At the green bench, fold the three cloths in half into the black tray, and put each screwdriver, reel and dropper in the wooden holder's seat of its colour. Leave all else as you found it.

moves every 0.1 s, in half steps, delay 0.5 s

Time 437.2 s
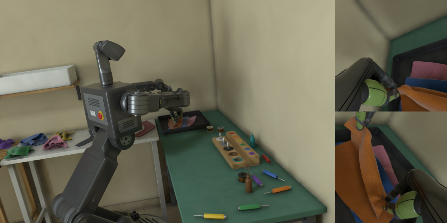C516 R496650699499600504590499544000t515537625i517551626m506545563r490543556l478542551e508590617 L502636744508600501414507449000t516461625i519448626m506455562r490457556l478458551e403588715

hold
R502494496 L502496496
R506488496 L504496496
R512480494502500498500 L508496498
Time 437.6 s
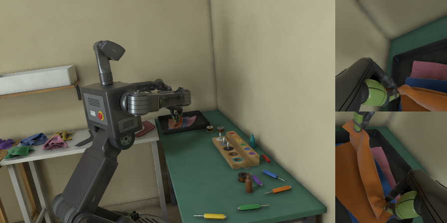C516 R497648698500600504589499545000t515537625i517551626m506545563r490543556l478542551e509589617 L502636744508600501414507449000t516461625i519448626m506455562r490457556l478458551e403588715

R516474492 L512494498
R520470490 L516494496500500498500
R522466490 L520494496
R526468492 L520498498
R528476492500500498500 L522500498
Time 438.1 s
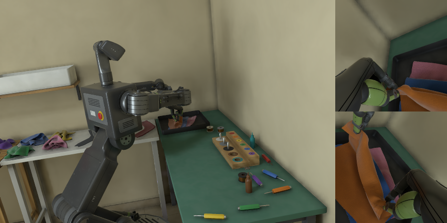C516 R498647698500600504589498545000t515537625i517551626m506545563r490543556l478542551e509588617 L502636744508600501414507449000t516461625i519448626m506455562r490457556l478458551e403588715

R532486494 L526506498
R534496496 L530510498502500498500
R534504498 L528512496
R530506498 L524512496
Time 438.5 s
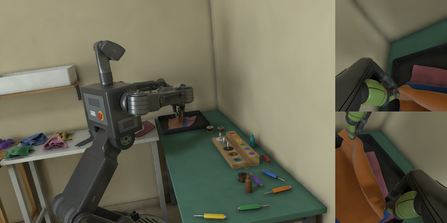C516 R503640697501600504589497545000t515537625i517551626m506545563r490543556l478542551e512585614 L506636744509600501414508449000t516461625i519448626m506455562r490457556l478458551e407588714

R522504496 L518508498
R512502496502500500500 L510502498
R504500498
L500498496
